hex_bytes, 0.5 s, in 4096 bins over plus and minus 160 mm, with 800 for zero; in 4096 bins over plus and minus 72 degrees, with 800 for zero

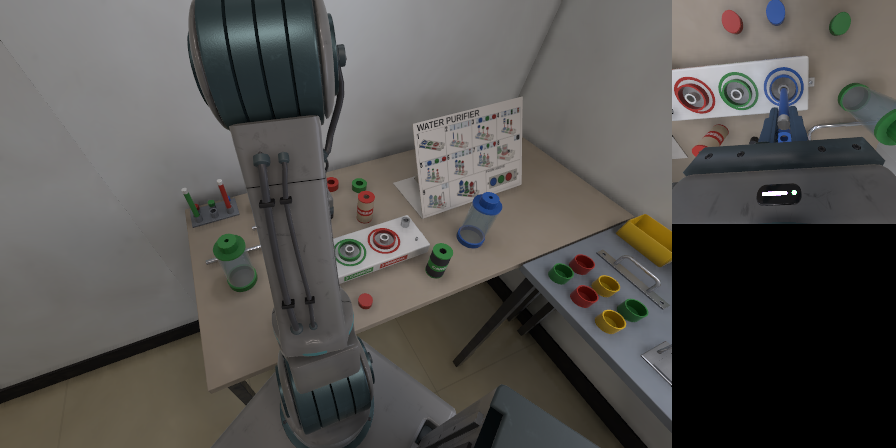R -64 588 480, 0 100 0, -93 0 -38, 14. Base. Head -52 49. Camera 1609, 0 75 66, 100 0 0

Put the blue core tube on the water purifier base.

7FC8058D0800800800FF5800800800800800
